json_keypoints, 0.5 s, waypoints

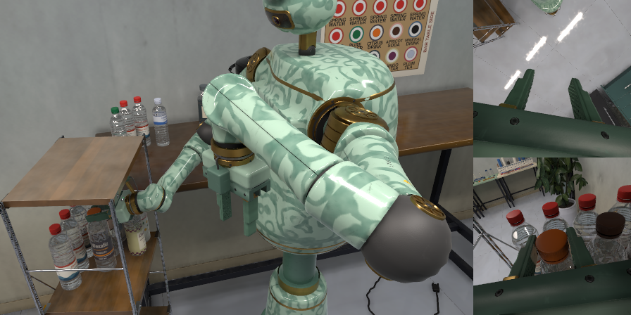R 575 -246 1135, 94 -25 -24, -26 -97 1, 40. L 253 288 1429, -1 1 -100, -47 88 1, 50. Base. Camera 379 815 1839, -21 -86 -47, -97 25 -3
{"right": {"points": [462.3, -215.8, 1164.7, 582.5, -217.1, 1135.1, 566.8, -275.5, 1135.8]}, "left": {"points": [254.6, 287.3, 1549.0, 236.8, 319.3, 1429.4, 269.9, 257.4, 1428.5]}, "base": [0.0, 0.0, 0.000]}

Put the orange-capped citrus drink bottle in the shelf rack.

{"right": {"points": [468.7, -218.0, 1157.1, 587.6, -223.3, 1127.5, 574.4, -273.1, 1128.0]}, "left": {"points": [253.3, 287.9, 1549.1, 235.5, 319.7, 1429.5, 268.7, 257.8, 1428.7]}, "base": [0.0, 0.1, 0.000]}
